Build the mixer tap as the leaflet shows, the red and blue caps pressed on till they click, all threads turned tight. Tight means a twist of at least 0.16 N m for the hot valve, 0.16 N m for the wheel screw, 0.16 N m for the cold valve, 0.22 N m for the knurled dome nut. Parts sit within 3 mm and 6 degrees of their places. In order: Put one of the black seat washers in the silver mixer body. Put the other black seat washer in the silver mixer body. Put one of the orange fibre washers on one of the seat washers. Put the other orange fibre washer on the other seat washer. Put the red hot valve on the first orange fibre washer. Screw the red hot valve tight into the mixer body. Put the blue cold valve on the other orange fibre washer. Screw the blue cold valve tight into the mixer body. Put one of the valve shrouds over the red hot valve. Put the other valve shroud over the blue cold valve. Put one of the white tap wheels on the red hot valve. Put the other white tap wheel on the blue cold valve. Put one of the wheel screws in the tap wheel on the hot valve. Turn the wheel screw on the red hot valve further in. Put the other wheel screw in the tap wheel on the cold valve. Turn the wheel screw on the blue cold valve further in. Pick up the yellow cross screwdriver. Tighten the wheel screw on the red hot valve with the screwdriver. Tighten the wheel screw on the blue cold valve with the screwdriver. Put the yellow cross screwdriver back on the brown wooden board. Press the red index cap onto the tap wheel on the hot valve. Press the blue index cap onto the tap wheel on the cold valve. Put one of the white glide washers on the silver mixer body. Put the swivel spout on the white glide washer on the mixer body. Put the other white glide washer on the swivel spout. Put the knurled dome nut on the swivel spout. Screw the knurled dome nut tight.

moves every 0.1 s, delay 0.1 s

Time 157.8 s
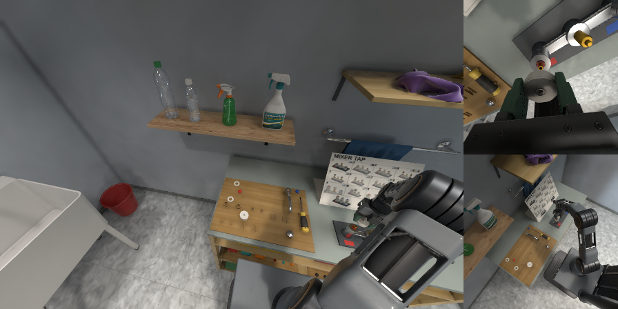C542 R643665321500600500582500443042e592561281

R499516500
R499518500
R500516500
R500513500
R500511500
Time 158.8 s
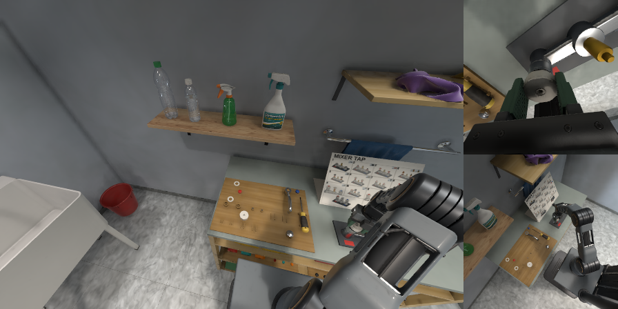C542 R643678321500600500582500443042e596567284

hold
hold
R500500500500500500510
hold
hold
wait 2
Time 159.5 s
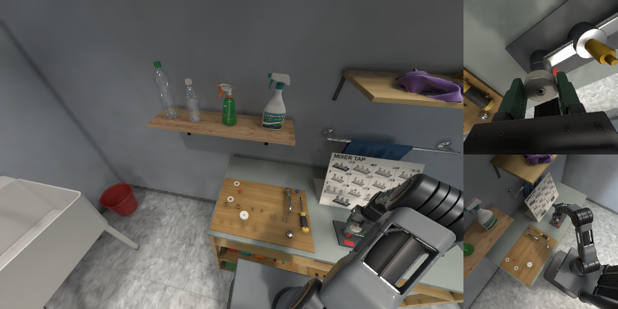C542 R643679321500600501582500443051e597568285

hold
R499498499
R499489500
R496480501
R483480503
R469486505
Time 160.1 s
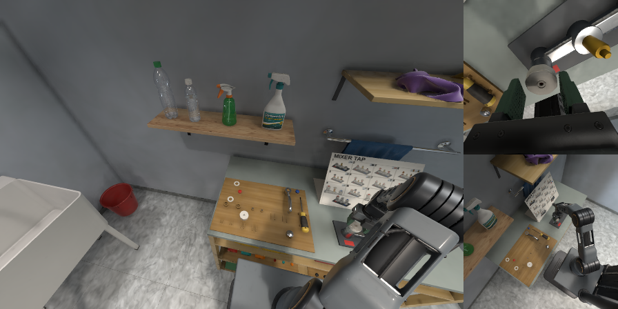C542 R642675321500600501582500443052e595565283

R457493508500501500500
R451499509
R448503509500501500500
R448506509
R448507509500501501500
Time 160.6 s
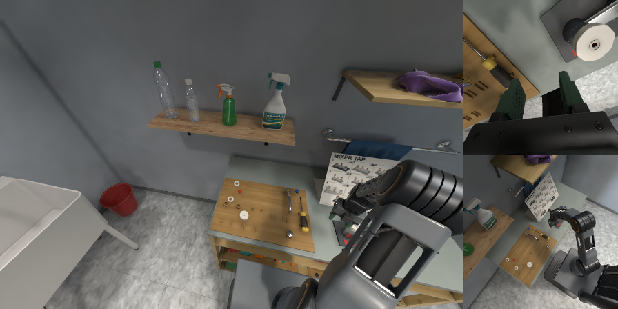C542 R619671325501600501581500442052e582557284

R448507509500502501500
R448506509
R448507509500501500500
R448507509
R448507509500501501500
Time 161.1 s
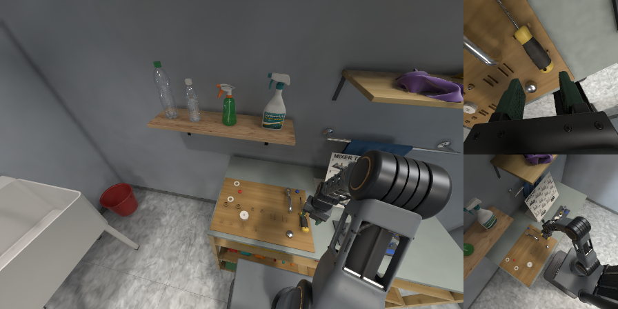C542 R590675331501600501580500440052e569554289

R448507510500501501500
R448507509
R448507510500501500500
R449507510
R448507510500501501500
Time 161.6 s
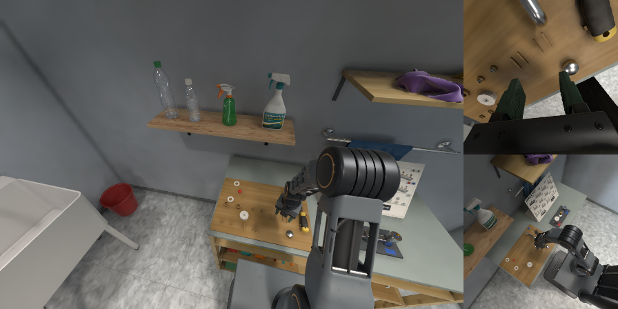C542 R562679336501600500579500438052e555555294

R448507510500501501500
R448507510500501501500
R448508510500501501500
R451510509500501500500
R455512509500501500500
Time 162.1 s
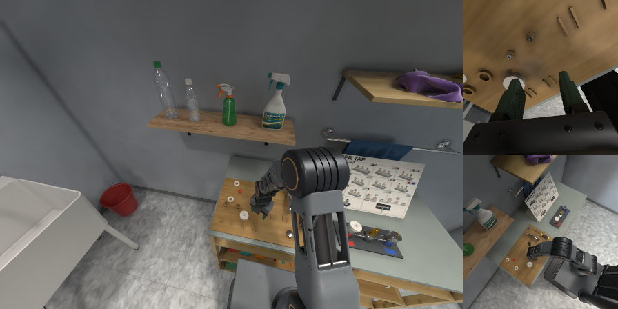C542 R533683341500600500578500437052e540559299

R467514507
R481514504
R492509502501501501500
hold
hold
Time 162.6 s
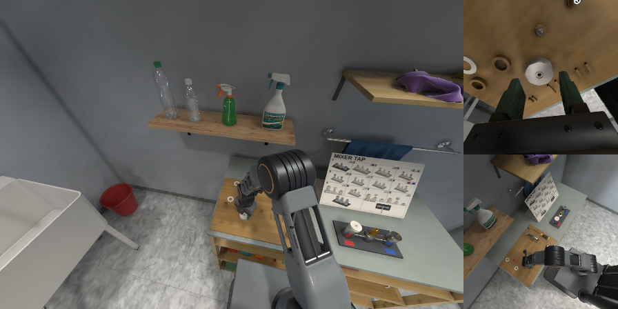C542 R518689344500600500577500436052e531566303

hold
R500503501500496500500
R500506501500493500500
R500508501499492500500
R500508501499493500500
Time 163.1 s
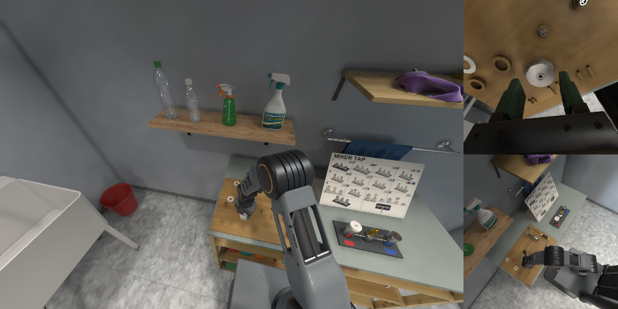C542 R518691344500600501580500440052e531567304

R500507500500493500500
R500507500500494500500
R500510500500496500500
R500513501
R500510500
